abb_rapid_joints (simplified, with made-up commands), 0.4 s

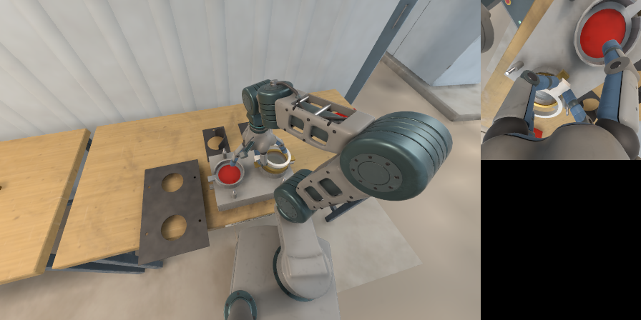R joints -11 -35 -22 133 13 70 13, 392 153 162, 3 -8 -100, 93 36 0, 16, tips 0 -18 156, 100 0 154, 0 17 155, -100 0 154. Torso joints 574. Base. Head 7 55. Camera 11 173 685, 56 7 -82, 13 -99 0
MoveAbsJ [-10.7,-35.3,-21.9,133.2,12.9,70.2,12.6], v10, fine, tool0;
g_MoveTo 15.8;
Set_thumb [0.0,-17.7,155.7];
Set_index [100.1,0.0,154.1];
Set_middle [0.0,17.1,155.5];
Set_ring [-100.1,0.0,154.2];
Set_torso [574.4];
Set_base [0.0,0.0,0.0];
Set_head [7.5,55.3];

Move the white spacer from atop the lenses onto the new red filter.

MoveAbsJ [-10.9,-35.8,-22.4,131.3,14.9,72.7,11.3], v30, fine, tool0;
g_MoveTo 1.1;
Set_thumb [0.0,-1.4,147.2];
Set_index [98.4,0.0,155.5];
Set_middle [0.0,-8.4,140.1];
Set_ring [-97.4,0.0,155.6];
Set_head [7.4,55.3];
